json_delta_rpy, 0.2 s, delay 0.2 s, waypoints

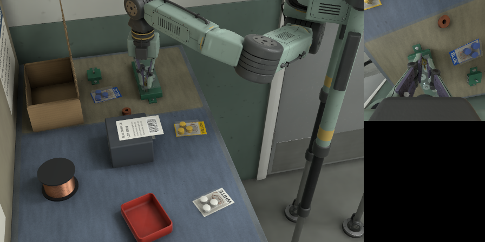R 649 211 65, 0 0 -100, 98 20 0, 10. Base. Camera 213 1277 895, 22 -72 -66, -96 -29 0

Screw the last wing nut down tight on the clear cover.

{"arm": {"position": {"x": -0.3, "y": -0.3, "z": 0.4}, "rotation": {"roll": -0.3, "pitch": 0.5, "yaw": -31.6}, "grip": 0.06}, "base": {"forward": -0.1, "left": 0.0, "turn_left": 0.0}}
